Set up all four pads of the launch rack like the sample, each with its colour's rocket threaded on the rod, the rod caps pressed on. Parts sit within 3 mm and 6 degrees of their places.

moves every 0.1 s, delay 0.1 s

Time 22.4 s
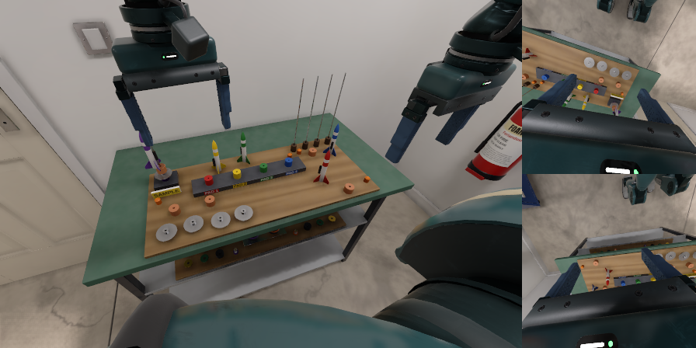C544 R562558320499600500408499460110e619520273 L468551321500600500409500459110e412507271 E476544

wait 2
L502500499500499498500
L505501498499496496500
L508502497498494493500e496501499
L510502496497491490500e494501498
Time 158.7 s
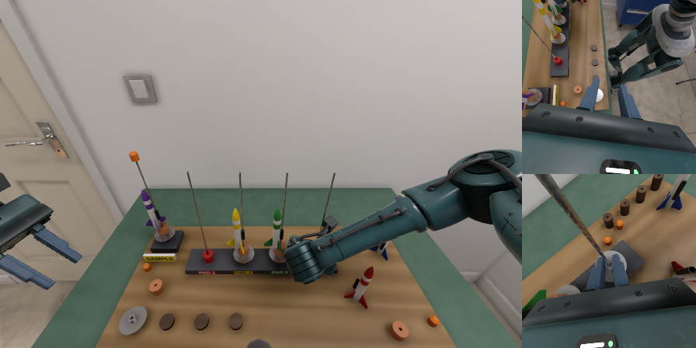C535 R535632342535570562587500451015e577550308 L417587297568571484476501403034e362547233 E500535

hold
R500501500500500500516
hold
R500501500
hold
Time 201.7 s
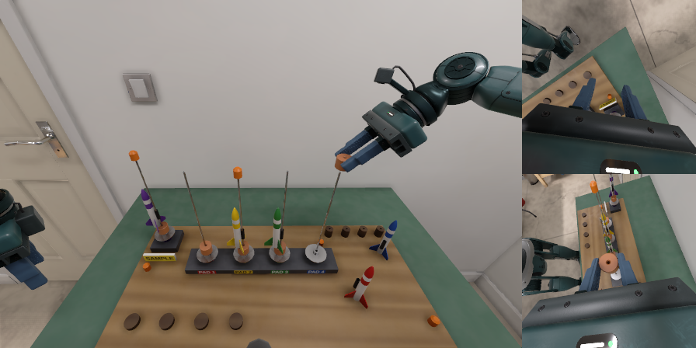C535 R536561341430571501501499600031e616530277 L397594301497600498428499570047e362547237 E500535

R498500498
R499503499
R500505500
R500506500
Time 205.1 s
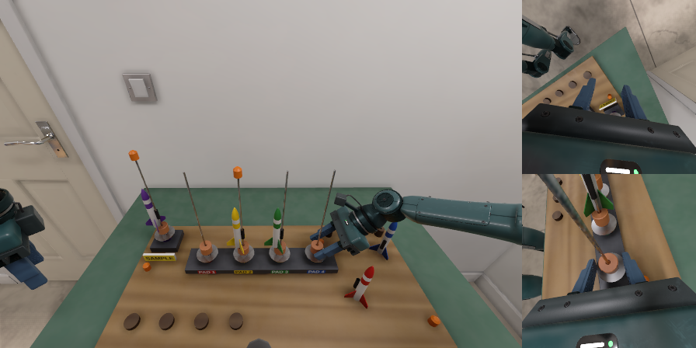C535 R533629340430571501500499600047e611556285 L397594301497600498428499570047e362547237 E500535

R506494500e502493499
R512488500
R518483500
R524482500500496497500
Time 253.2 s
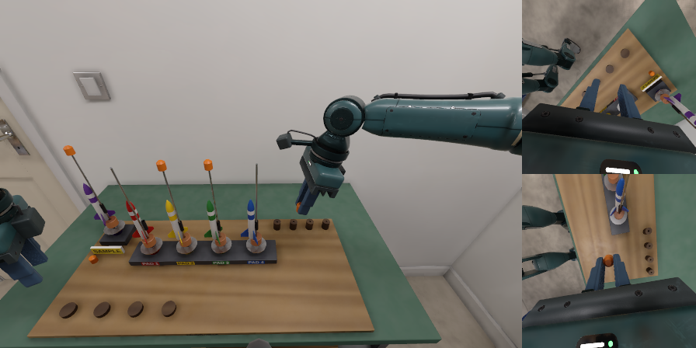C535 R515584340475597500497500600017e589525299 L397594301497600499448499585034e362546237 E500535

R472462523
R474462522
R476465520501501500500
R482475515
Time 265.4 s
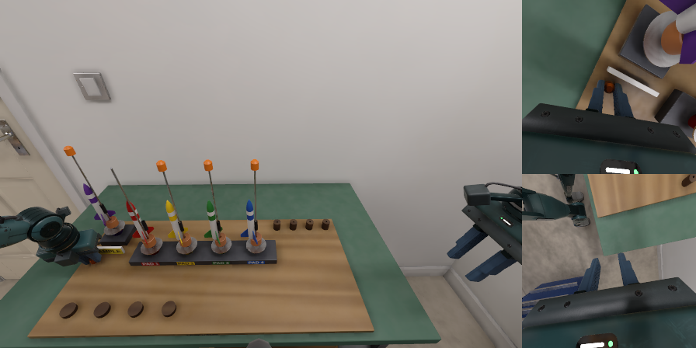C535 R588594305479598501498499600033e631548237 L374644339493597525596500528017e368551263 E500535

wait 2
L500494500
L500486500
L503473498
L507462496
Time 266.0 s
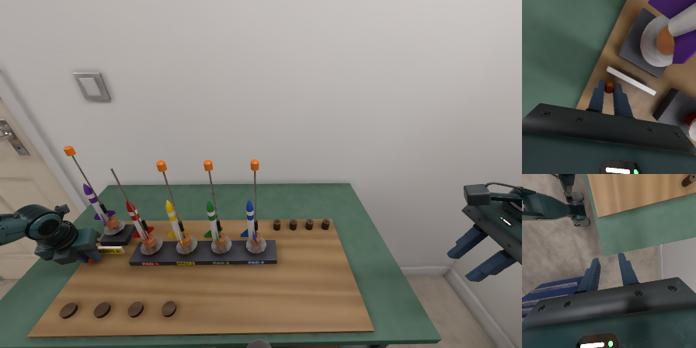C535 R588594305479598501498499600033e631548237 L374640339493597525596500528017e367549260 E500535

L511455493
L515453491499500500500e495489482
L519453490499501500500e496490484
L522454489499502500500e497492487
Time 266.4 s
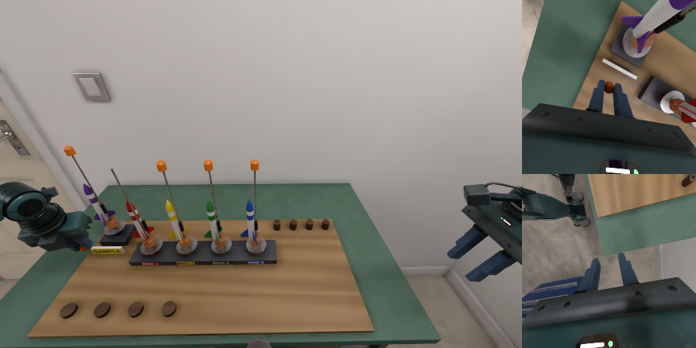C535 R588594306479598501498499600033e631548237 L379620336493597525596500528017e364545252 E500535

L523455489500504500500
L524455490500506500500
L525456491499506500500
L526456492499506500500
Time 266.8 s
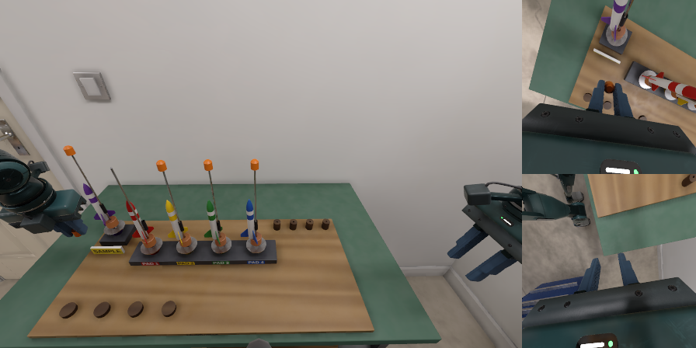C535 R588594306479598501498499600033e631548237 L390600331494596526598500521017e364542248 E500535

R500500500 L527456492500507499500
L528456493500507499500
L529457494500508500500
L529458495500508500500e505482511
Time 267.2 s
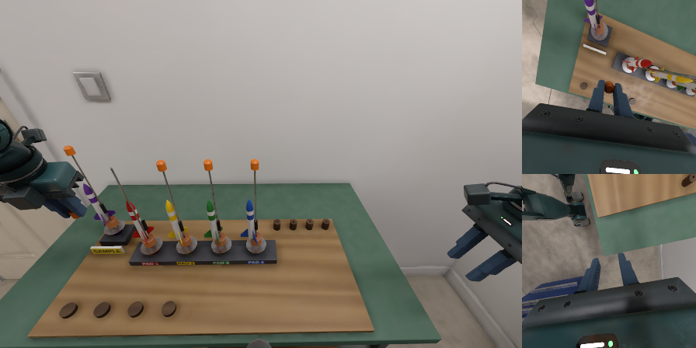C535 R588594305479598501498499600033e631548237 L402580328497597526599500511017e365538251 E500535

L527460495500506500500e506480511
L523464495500504500500
L517474496
L510484498
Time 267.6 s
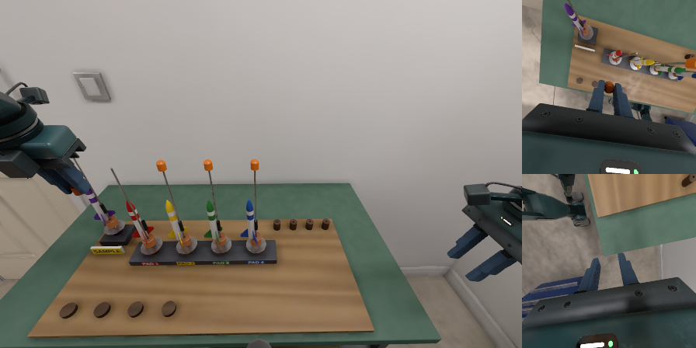C535 R588594305479598501498499600033e631548237 L413563326499596527600500503017e367531256 E500535

L504492499500501499500
L501498500
L500500500500500500500
hold
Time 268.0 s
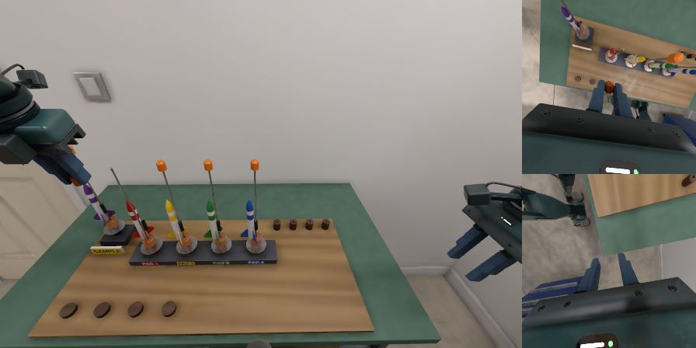C535 R588594305479598501498499600033e631548237 L414561325500596527600499502017e368530256 E500535

hold
L501501506
L502502513
L503502523
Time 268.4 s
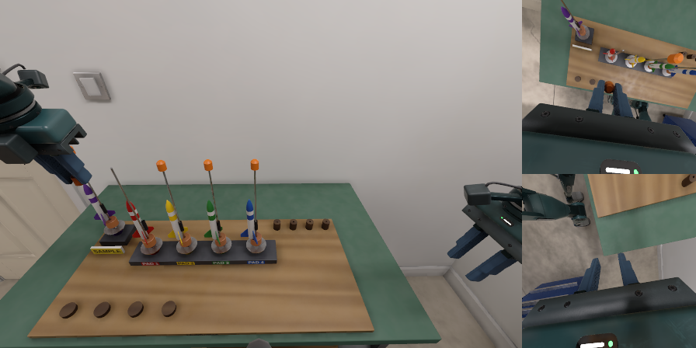C535 R588594306479598501498499600033e631548237 L415561327500596526600499502017e369529258 E500535

L505502529
L505502528
L504502523e510492515
L503501515
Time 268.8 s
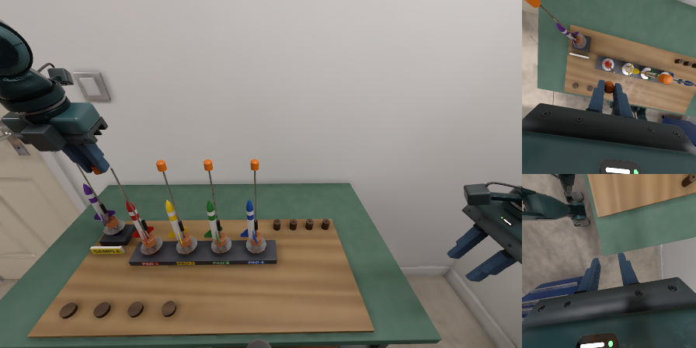C535 R588594305479598501498499600033e631548237 L416562338500597526600499502017e373526266 E500535

L501500508
L500500504500500500500
L500500503
L501503501
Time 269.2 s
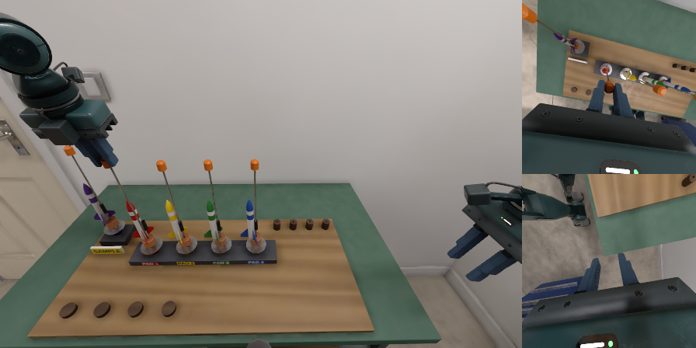C535 R588594305479598501498499600033e631548237 L417562342500597526600499502017e374525268 E500535

L501505500
L500506500
L499505500
L499504500
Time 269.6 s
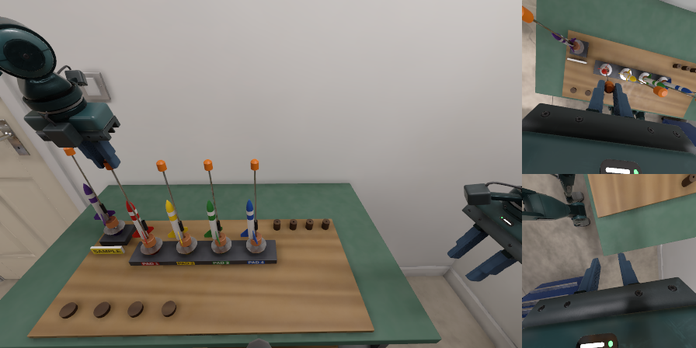C535 R588594305479598501498499600033e631548237 L417564342500597526600499502017e374526268 E500535

hold
hold
hold
L500501502
L500503504
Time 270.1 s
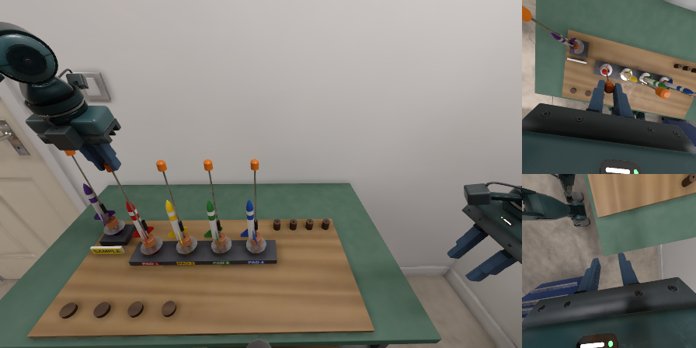C535 R588594305479598501498499600033e631548237 L417565342500597526600499502017e374526268 E500535

L501504505
L501503505
L500502503
hold
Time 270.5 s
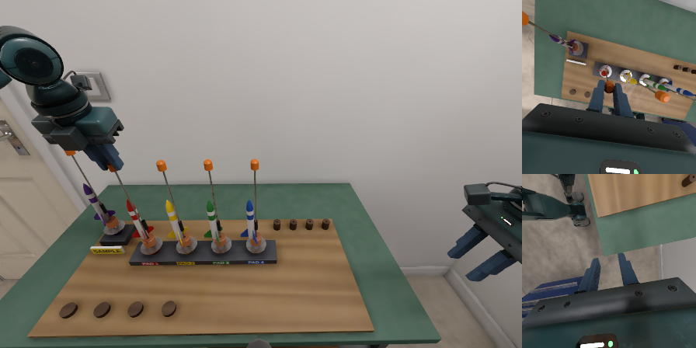C535 R588594305479598501498499600033e631548237 L417566344500596526600499502017e375526270 E500535

hold
L500504500499500500500
L500506500
L499509500498500500500
L499512500
L499514500
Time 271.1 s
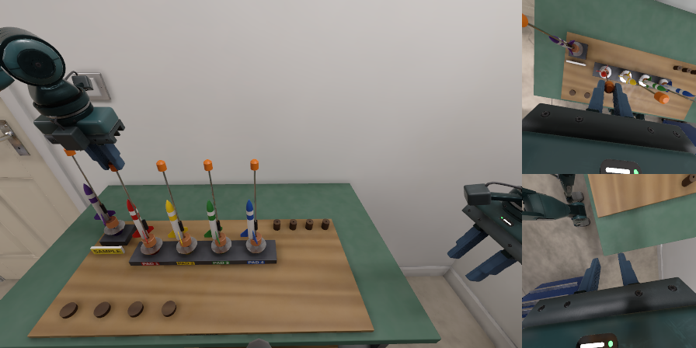C535 R588594306479598501498499600033e631548238 L417566345500596526600499502017e375527270 E500535

L498516499497500500500
R499500501499500500500 L498516499
hold
hold
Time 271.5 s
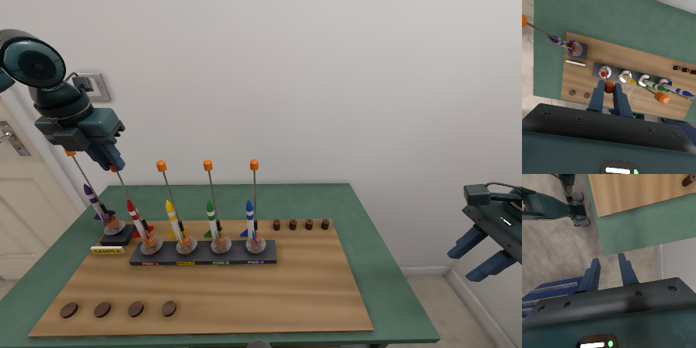C535 R588594306479598500498499600033e631548238 L417566345500596527600499502017e374527270 E500535

L498512500498500500500
L498508500
L499504500499500499500
L500501500499500498500
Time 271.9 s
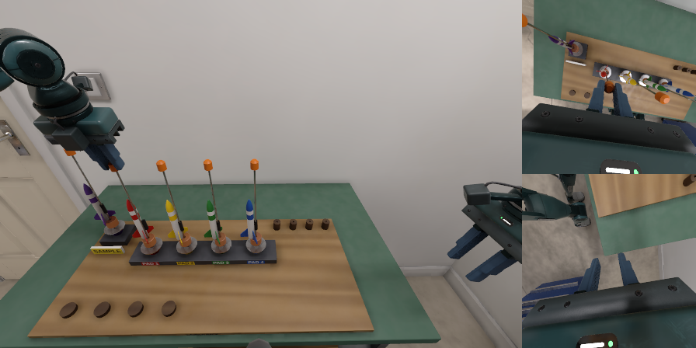C535 R588594305479598500498500600033e631548238 L417566345501596526600499502017e374527270 E500535

L501500500500500498500
L501500500500500498516
L501500500500500498500
hold
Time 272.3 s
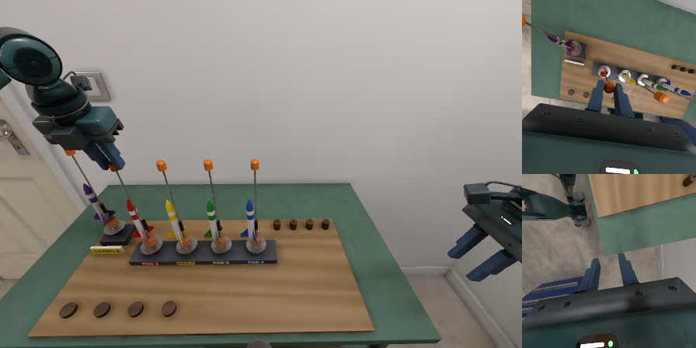C535 R588594305479598500498500600033e631548237 L417566345503596526600496502032e374527269 E500535

hold
hold
hold
L500494500
L500487499
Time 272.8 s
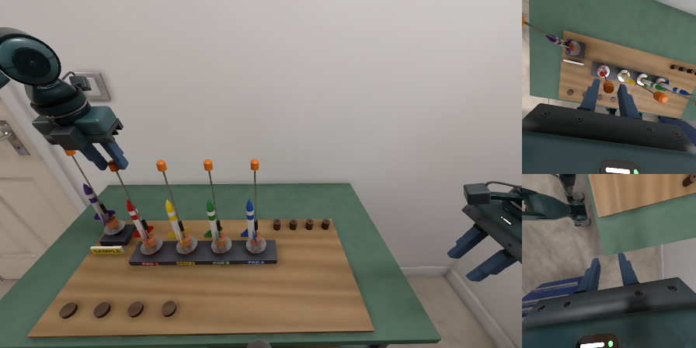C535 R588594305479598500498500600033e631548237 L417566345503596526600496502033e374527269 E500535

L500484496499500500500
L500487490497500500500
L496497479494500501500e496497492
L491509469491500502500e491502485
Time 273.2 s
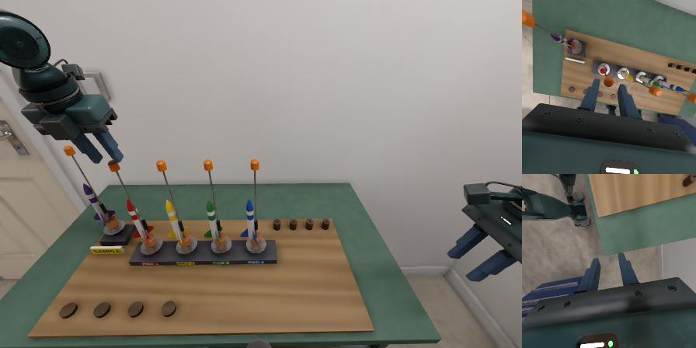C535 R588594305479598500498500600033e631547237 L417560341503597523600496502033e374526268 E500535

R500500500 L484521464491500502500
L478530464491500501500
L476535465493500501500
L478536466494500501500
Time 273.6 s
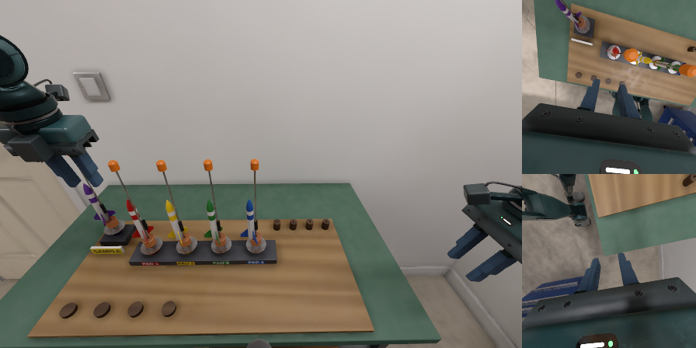C535 R588594305479598500498500600033e631548237 L410570326501599511600499503033e367533258 E500535

L480535467
L482535467497500500500
L484533467
L487529470
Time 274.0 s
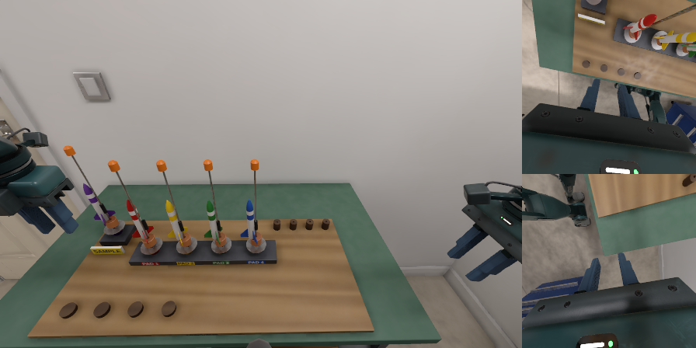C535 R588594305479598500498500600033e631548237 L401586311500600505600499503033e363543243 E500535

L491521478
L495513486
L498506494
L499502499
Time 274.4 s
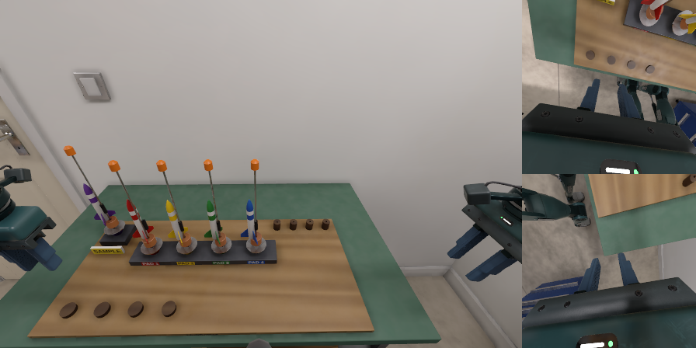C535 R588594305479598500498500600033e631548238 L398594303500600505600500503033e362547235 E500535

hold
hold
hold
B500503500
B499507500
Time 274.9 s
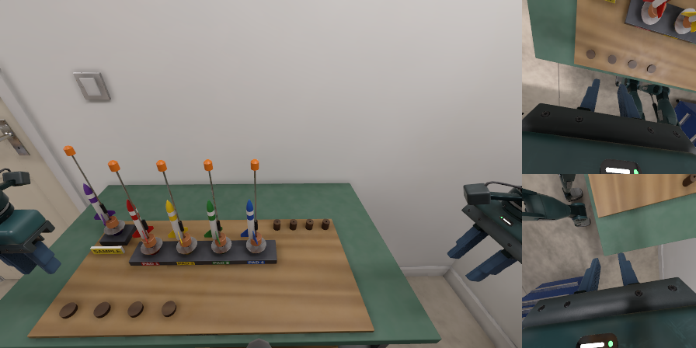C535 R588594305479598500498500600033e631548237 L398594303500600505600500503033e361547235 E500535

B499511500
B499515500
B498520500
B498524501
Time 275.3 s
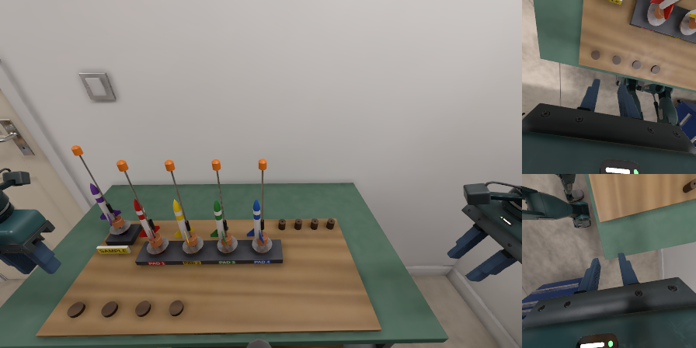C535 R588594305479598500498500600033e631548237 L398594303500600505600500503033e361547234 E500535

B497527501
B497530501
B497532500
B497534500
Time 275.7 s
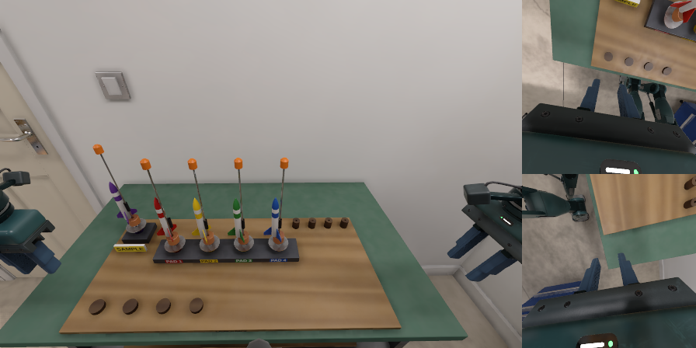C535 R588594305479598500498500600033e631548238 L398594303500600505600500503033e362547235 E500535

B497536501
B497537501
B496538501
B496538500
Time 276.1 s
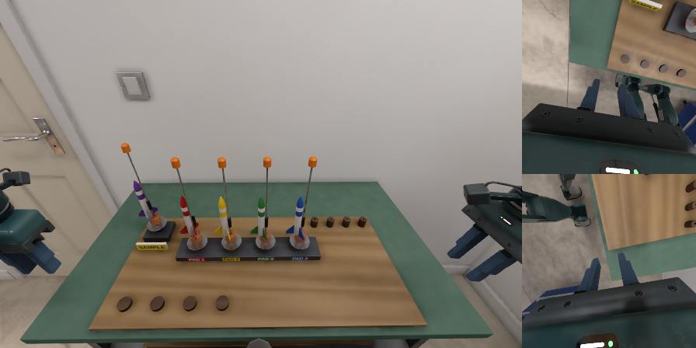C535 R588594305479598500498500600033e634548238 L398594303500600505600500503033e364547235 E500535

B496536500
B497535501
B497533501
B497531501
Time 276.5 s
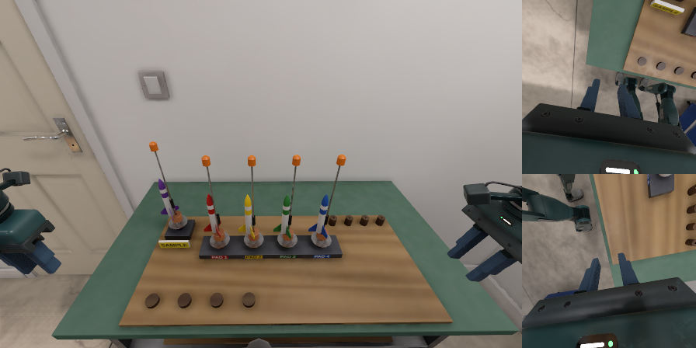C535 R588594305479598500498500600033e631548237 L398594303500600505600500503033e362547235 E500535

B497528500
B498525500
B498521500
B499517501
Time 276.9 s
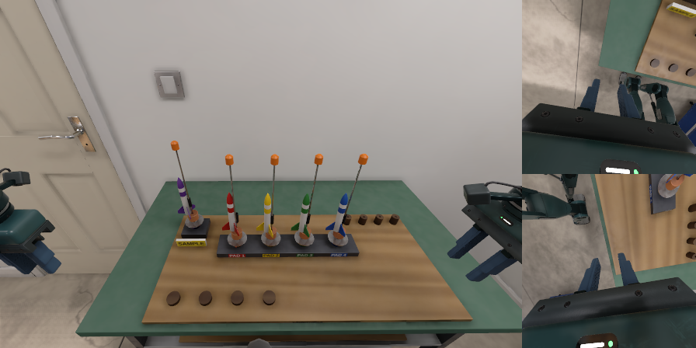C535 R588594305479598500498500600033e632548237 L398594303500600505600500503033e362547235 E500535

B499512500
B499508500
hold
hold
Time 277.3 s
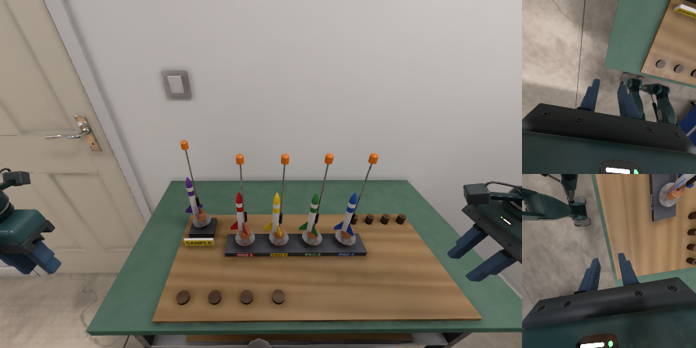C535 R588594305479598500498500600033e632548238 L398594303500600505600499503033e362547235 E500535

hold
hold
hold
R494497502 L504505501
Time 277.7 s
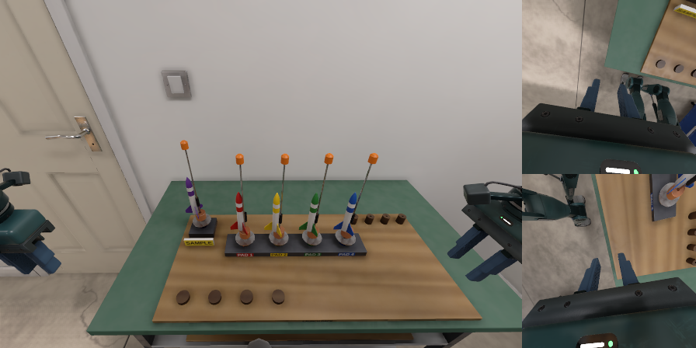C535 R588594305479598500498500600033e631548237 L398594303500600505600500503033e362547235 E500535

R487495505 L510510504500498500500
R475490511 L519519507501493500500
R464486515 L526526510503486500500
R457483517 L528529511506477501500
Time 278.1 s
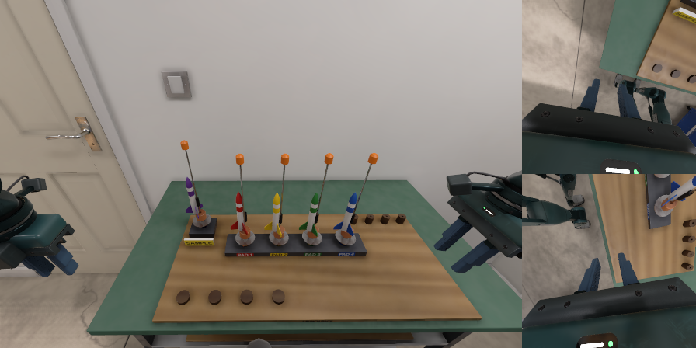C535 R578590310479598500498500600033e630544247 L405602306499600507599500514033e362546241 E500535

R454482518 L528528511507469502500
R454481519500498501500 L525523509507465503500
R454481519500496501500e480477543 L521519508507465503500
R454482519500494501500 L518515506507464504500
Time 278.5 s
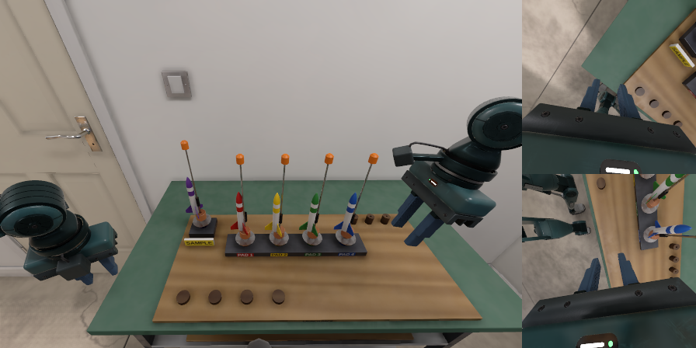C535 R557582318479598499495500600033e623535266 L416612310490598515581500558033e365544255 E500535

R454482519500491501500 L516513504506464505500e515495539
R454482519500490501500 L516512504505463506500e521496544
R453482520501490501500 L516511504504463507500e525500545
R454482520501490501500 L515510502503464508500e528503543
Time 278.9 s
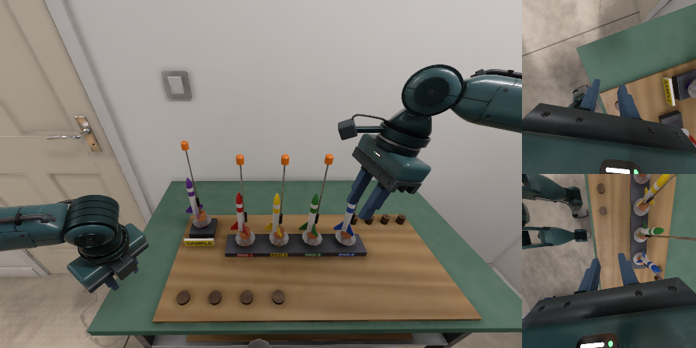C535 R537573326479598496482500598033e609527284 L423618312474596512539499592033e374543273 E500535

R454482520500490501500 L515508500503464508500e528505538
R454483521500490501500 L516507499502464507500e528506533
R454484521500490501500 L516506499500464507500e530508530
R454484522500490501500 L517505499499464508500e528507525
